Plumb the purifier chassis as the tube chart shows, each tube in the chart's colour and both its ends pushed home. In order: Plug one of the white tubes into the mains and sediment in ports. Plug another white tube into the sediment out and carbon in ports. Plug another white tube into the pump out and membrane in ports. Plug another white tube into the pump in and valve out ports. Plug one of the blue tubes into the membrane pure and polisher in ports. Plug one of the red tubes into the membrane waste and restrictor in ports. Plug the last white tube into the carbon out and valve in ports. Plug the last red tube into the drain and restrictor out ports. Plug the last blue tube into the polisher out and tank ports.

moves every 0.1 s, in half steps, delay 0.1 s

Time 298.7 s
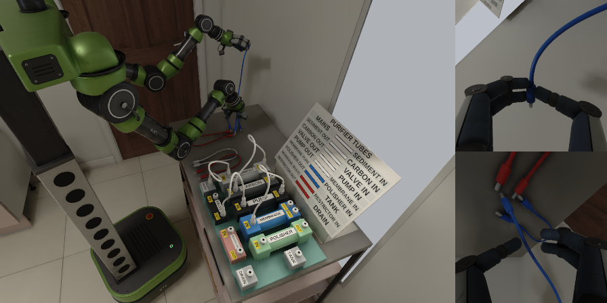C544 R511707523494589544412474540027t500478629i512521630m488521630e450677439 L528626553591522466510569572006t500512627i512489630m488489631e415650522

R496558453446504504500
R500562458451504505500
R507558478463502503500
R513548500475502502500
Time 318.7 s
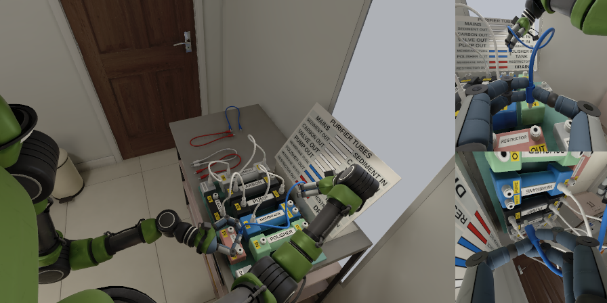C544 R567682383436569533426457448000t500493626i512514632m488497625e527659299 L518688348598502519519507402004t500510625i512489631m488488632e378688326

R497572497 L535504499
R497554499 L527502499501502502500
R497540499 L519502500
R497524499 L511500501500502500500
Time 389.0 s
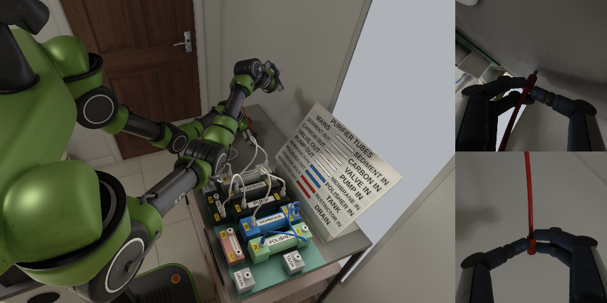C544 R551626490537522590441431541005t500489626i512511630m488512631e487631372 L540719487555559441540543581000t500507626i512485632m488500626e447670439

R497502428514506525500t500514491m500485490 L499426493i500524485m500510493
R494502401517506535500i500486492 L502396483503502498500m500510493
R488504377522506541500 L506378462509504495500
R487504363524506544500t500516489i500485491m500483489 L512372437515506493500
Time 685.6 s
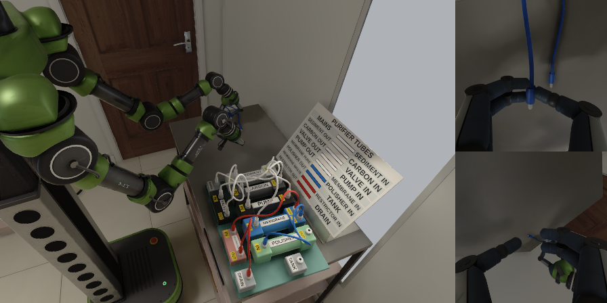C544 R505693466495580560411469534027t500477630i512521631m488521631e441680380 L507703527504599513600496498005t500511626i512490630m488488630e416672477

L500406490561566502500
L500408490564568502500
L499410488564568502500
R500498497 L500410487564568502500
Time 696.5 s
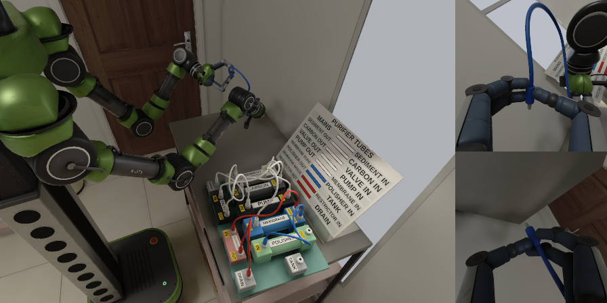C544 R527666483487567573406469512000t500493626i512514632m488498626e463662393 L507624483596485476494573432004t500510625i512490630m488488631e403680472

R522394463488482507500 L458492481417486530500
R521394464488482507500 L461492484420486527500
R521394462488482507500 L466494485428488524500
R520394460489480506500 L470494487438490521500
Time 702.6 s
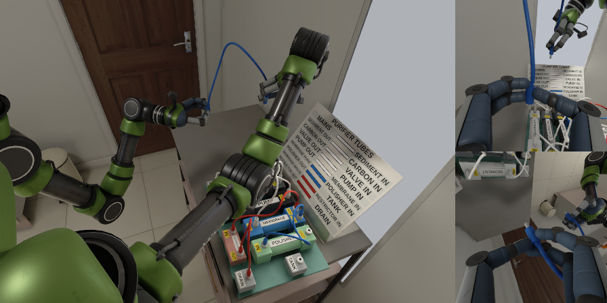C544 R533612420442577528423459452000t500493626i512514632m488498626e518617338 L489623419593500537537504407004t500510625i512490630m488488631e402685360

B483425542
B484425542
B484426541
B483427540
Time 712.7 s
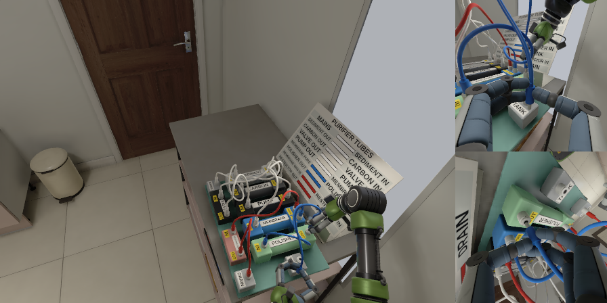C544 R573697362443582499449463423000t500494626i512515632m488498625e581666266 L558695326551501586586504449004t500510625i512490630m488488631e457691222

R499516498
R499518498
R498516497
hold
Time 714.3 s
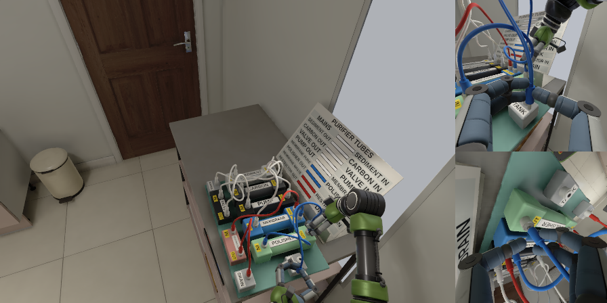C544 R574700362444583499448464423018t500482629i512522632m488512628e580666265 L558695326551501586586504449004t500510625i512490630m488488631e457691222

R499478491508502457500t500499500i500498498m500513503
R499474491510502439500
R499476491512504426500i500499501m500502501
R496478493513504420500i500499501m500499500
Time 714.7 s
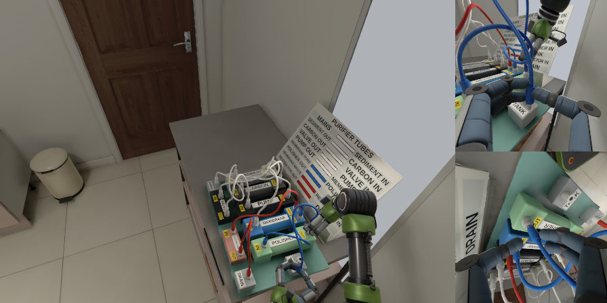C544 R574697361460592503442477422027t500480630i512520630m488527632e576668264 L558695326551501586586504449004t500510625i512490630m488488631e457691222

R494482494512504423500m500497500
R497486499510502439500m500495499
R504490507506502458500m500494499
R510494512m500495499
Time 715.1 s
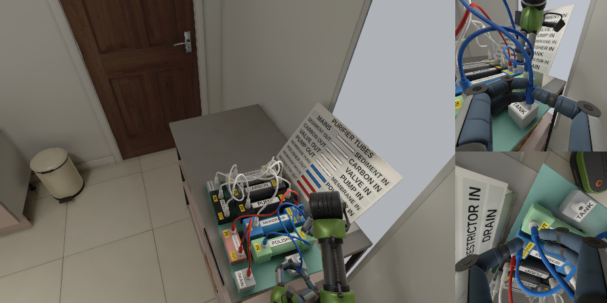C544 R575695361502599510437509423025t500480630i512519631m488524632e566671260 L558695326551501586586504449004t500510625i512490630m488488631e457691222

R516496518m500495499
R517498520
R516498518m500497499
R512502511
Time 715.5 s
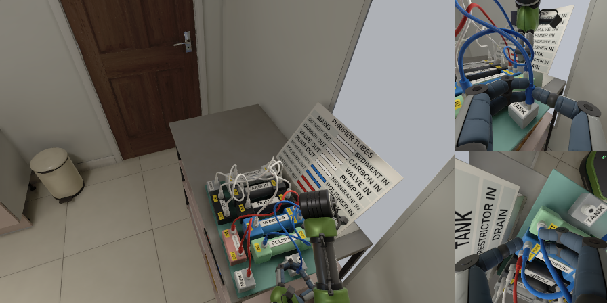C544 R577694364509599511437514423023t500480630i512519631m488520631e566669263 L558695326551501586586504449004t500510625i512490630m488488631e457691223

R506506506m500497499 L501498497
R503508501
R502512499m500497499
R502520496
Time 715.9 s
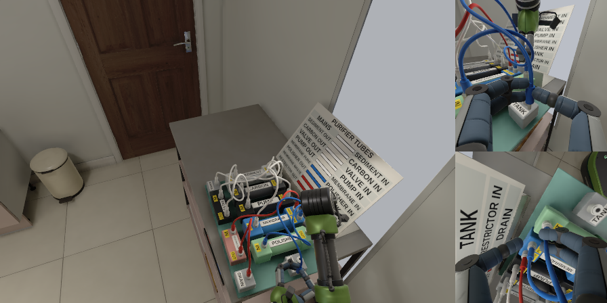C544 R578695365509599511437514423022t500480630i512519631m488519630e566669263 L558695326551501586586504449004t500510625i512490630m488488631e457691223

R502530496
R501536494
R501538494m500501501
R501544494m500503503
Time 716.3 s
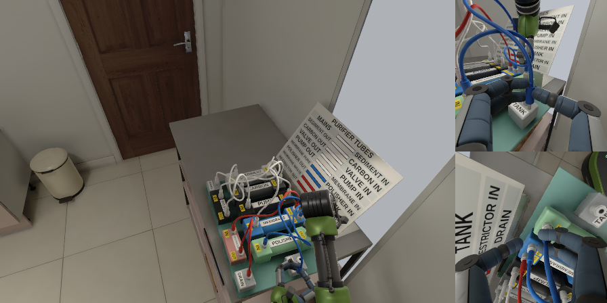C544 R578697365509599511437514423019t500480630i512517628m488515627e566669262 L558695325551501586586504449004t500510625i512490630m488488631e457691223

R504550495i500503504m500505505
R505550497i500505505m500507506
Ri500506507m500509508
Ri500508507m500511509
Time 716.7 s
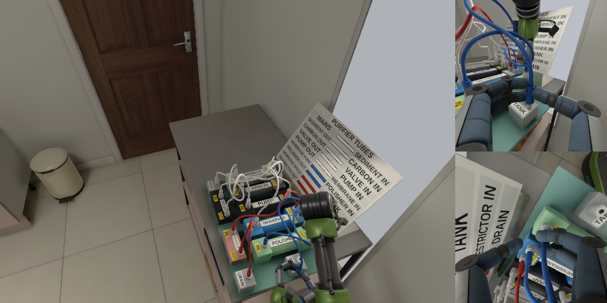C544 R578699365508599512437514423016t500480630i512514626m488513625e566669263 L558695325551501586586504449004t500510625i512490630m488488631e457691223

Ri500510508m500512510
Ri500510508m500512510
Ri500510508m500512511
Ri500510508m500513511
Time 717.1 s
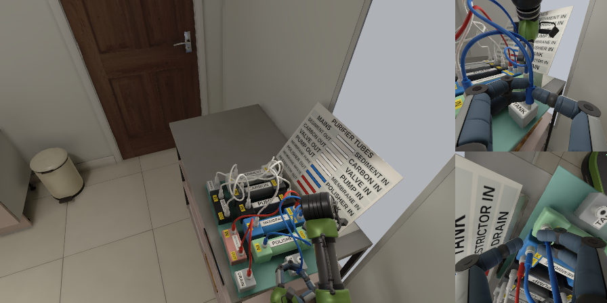C544 R578699365507599511437513423019t500480630i512516628m488515627e567669263 L558695325551501586586504449004t500510625i512490630m488488631e457691223

Ri500511508m500513511
Rm500514510
R501534494i500511507m500514510
R500522496501500497500m500514510
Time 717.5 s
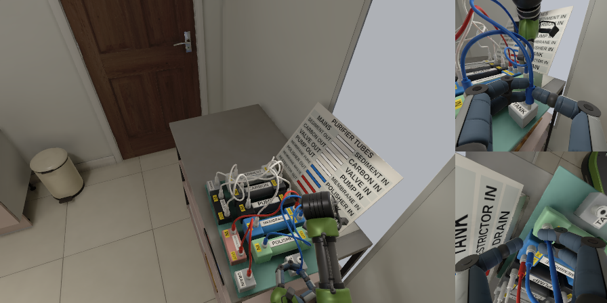C544 R579699365507599511437513423020t500480630i512518630m488517629e567669263 L558695325551501586586504449004t500510625i512490630m488488631e457691223

R500514496i500511506m500515510
R497506495502500499500
R495502492m500514508
R491496487i500507502
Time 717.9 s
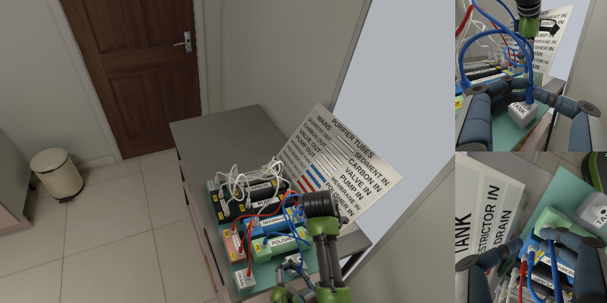C544 R579698366507599511437513423024t500480630i512522634m488520633e567669263 L559695326551501586586504449004t500510625i512490630m488488631e457691223

R488492482m500511505
R485488476i500504500m500511503
R485486476i500502500m500509502
R488486474i500500499m500508501
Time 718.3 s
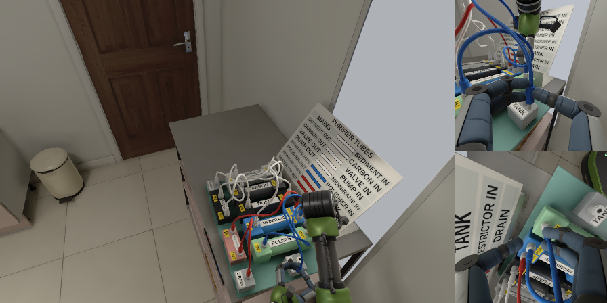C544 R577696364507599512437513423027t500480630i512525634m488523636e566671261 L558695326551501586586504449004t500510625i512490630m488488631e457691223

R493488481i500499498m500504499
R495492489i500495497m500493495
Ri500495497m500491494
Rm500492496
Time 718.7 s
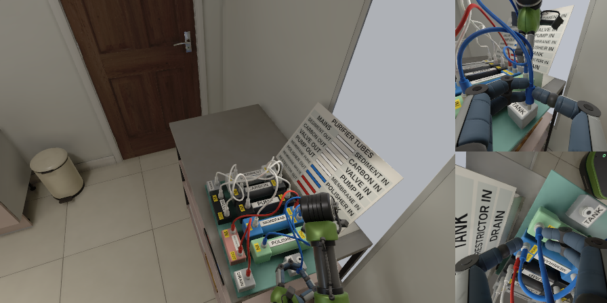C544 R576695361507599512437514423027t500480630i512522632m488525634e565672260 L558695326551501586586504449004t500510625i512490630m488488631e457691222

hold
hold
Ri500499500
R501498494
R505496492
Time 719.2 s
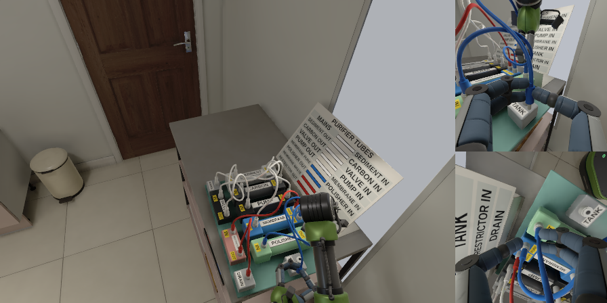C544 R576695361507599512437514423022t500480630i512519631m488520631e565672260 L558695326551501586586504449004t500510625i512490630m488488631e457691223

R508494490
R511494488
R511494488
R514494489m500499499
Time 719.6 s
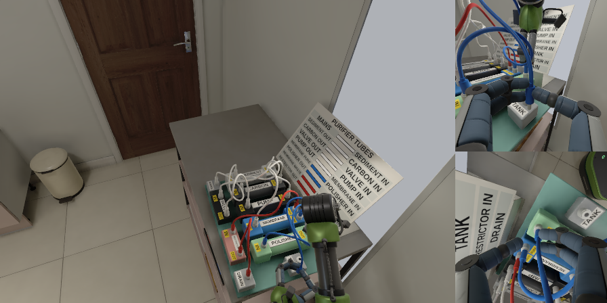C544 R577694360507599512438514423022t500480630i512519631m488520631e566672259 L558695326551501586586504449004t500510625i512489630m488488631e457691223

R514492489
R513492491
R513492491
R513492491
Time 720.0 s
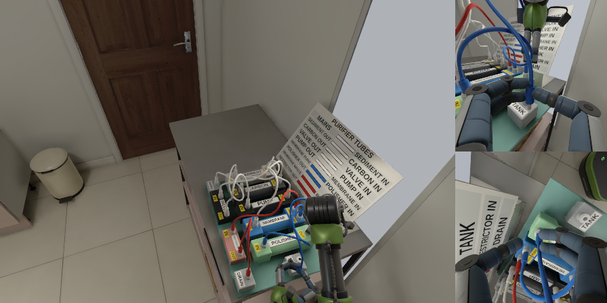C544 R580693359507599512437514423022t500480630i512519631m488519630e567673258 L558695326551501586586504449004t500510625i512489630m488488631e457691223

R512492490
R511490491
R509490492
R510488493
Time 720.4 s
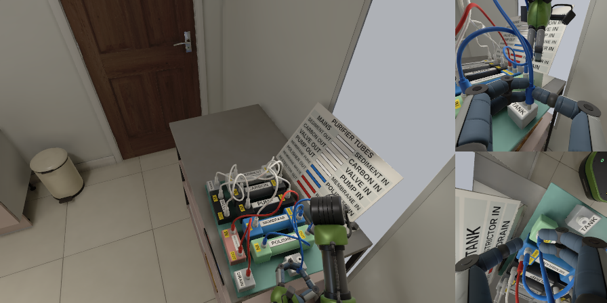C544 R582692357507599512437514423022t500480630i512519631m488519630e568673258 L558695326551501586586504449004t500510625i512489630m488488631e457691223

R510488493
R510486493
R510486493
R510486493
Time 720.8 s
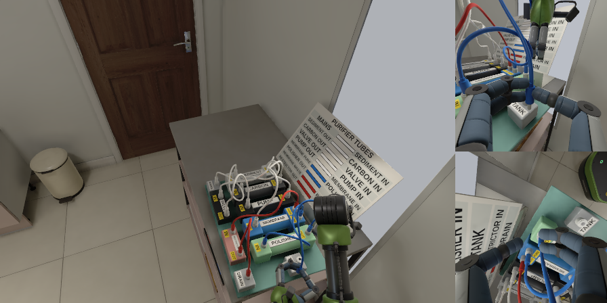C544 R583690357507599512438514423022t500480630i512519631m488519630e568673258 L558695326551501586586504449004t500510625i512489630m488487631e457691223

R508486495
R507484496
R507484496
R507484496
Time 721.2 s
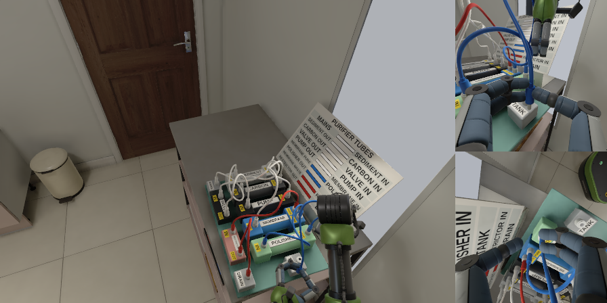C544 R584688356507599512437514423022t500480630i512519631m488519630e569673258 L558695326551501586586504449004t500510625i512490630m488487631e457691223

R507484496
R506484494
R504484495
R504484495
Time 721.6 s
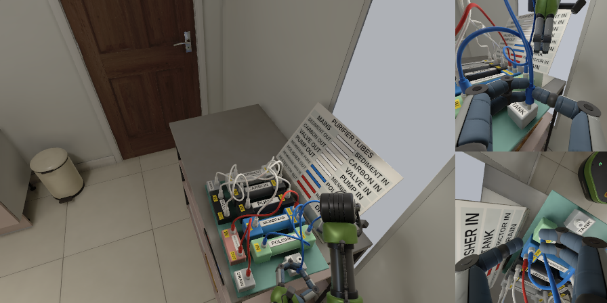C544 R585686356507599512437514423022t500480630i512519631m488519630e569673259 L558695326551501586586504449004t500510625i512489630m488487631e457691223

R504484495
R504482495
R504482495
R504482495
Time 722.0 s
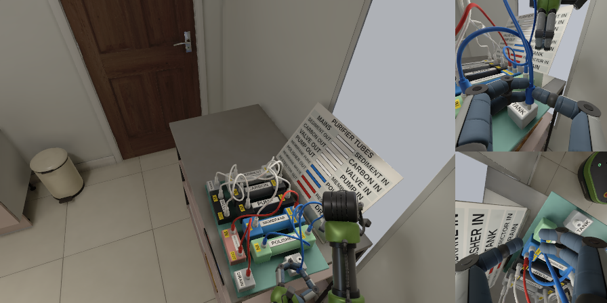C544 R586684355507599512437514423022t500480630i512519631m488519630e570672259 L558695326551501586586504449004t500510625i512489630m488487631e457691223

R503482498
R503482498
R502482496
R502484496
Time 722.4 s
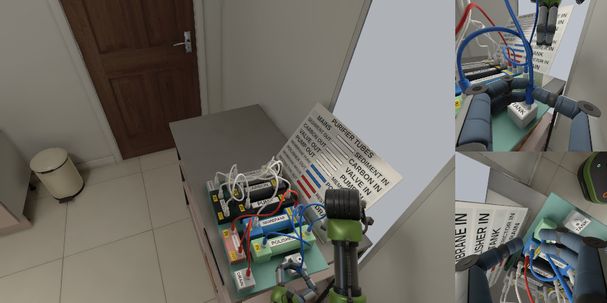C544 R587681355507599512438514423022t500480630i512519631m488519630e570671260 L558695326551501586586504449004t500510625i512489630m488487631e457691223

R501484494
R502484496
R502482496
R502482496
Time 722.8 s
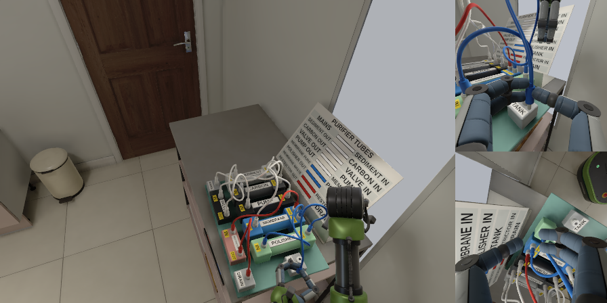C544 R587679355507599512437514423022t500480630i512519631m488519630e570671261 L558695326551501586586504449004t500510625i512489630m488487631e457691223

R502482496
R502482496
R502482496
R501482494
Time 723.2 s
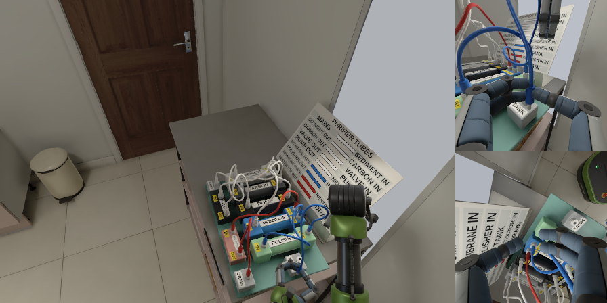C544 R587676355507599512437514423022t500480630i512519631m488519630e570670262 L558695326551501586586504449004t500510625i512489630m488487631e457691223

R501484494
hold
hold
hold
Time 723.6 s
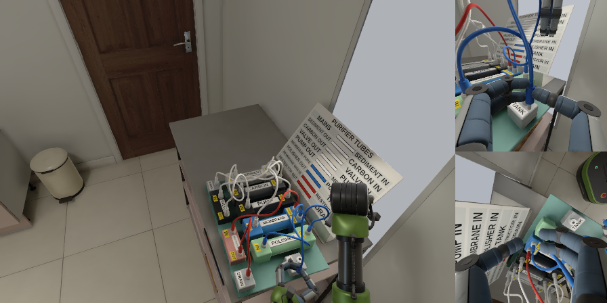C544 R588674354507599512437514423022t500480630i512519631m488519630e570670262 L558695326551501586586504449004t500510625i512489630m488487631e457691223

hold
L489498509501508502500
L477496520503516501500
L467496526510514493500
L466498529517504486500
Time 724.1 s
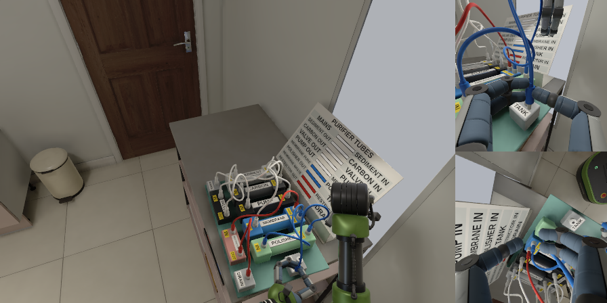C544 R588674354507599512437514423022t500480630i512519631m488519630e570670262 L556695328556500583583504444004t500510625i512489630m488487631e458691223

L499502536517492486500
L538506544515484490500
L562508548508484495500
L562510544505488497500
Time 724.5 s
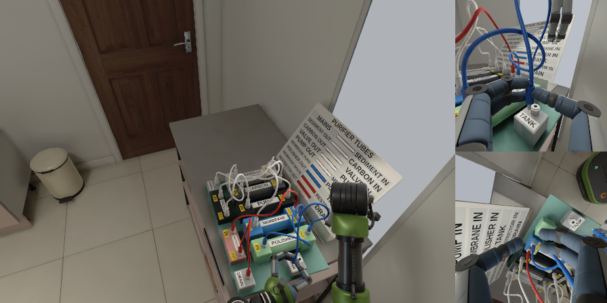C544 R588674354507599512437514423022t500480630i512519631m488519630e570670262 L559695335551489585586503449004t500510625i512489630m488487631e462691228

L541514531
R499498498 L523518516
L508516505
hold
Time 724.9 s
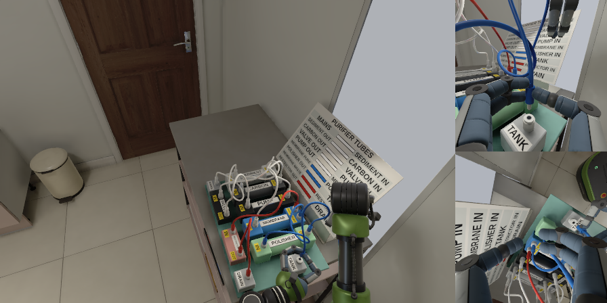C544 R588674354507599512437514423022t500480630i512519631m488519630e570670262 L564698339548488587588503452004t500510625i512489630m488487631e466691233

hold
hold
L500500500
hold
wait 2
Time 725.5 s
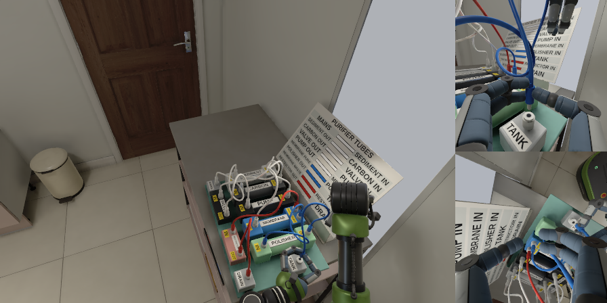C544 R588674354507599512437514423022t500480630i512519631m488519630e570670263 L564699339548488587587503452004t500510625i512489630m488487631e467691234

L499500498
L501508497
L501518497
L501524497
L501526497
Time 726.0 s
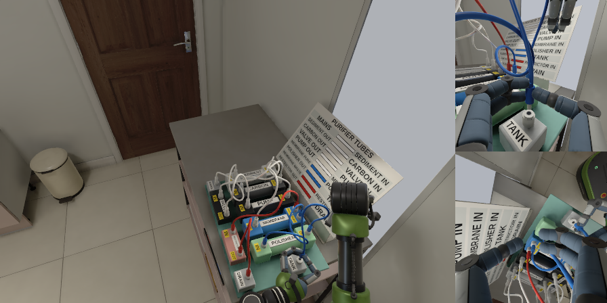C544 R588674354507599512437514423022t500480630i512519631m488519630e570670263 L564701339548488587587503452004t500510625i512489630m488487631e467691234

L499524498
L499524498
L499524498
L499526498
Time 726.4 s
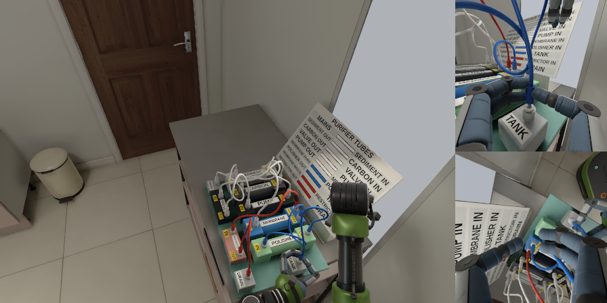C544 R588674354507599512437514423022t500480630i512519631m488519630e570670262 L564704339548488587587503452004t500510625i512489630m488487631e468691235

hold
hold
hold
hold
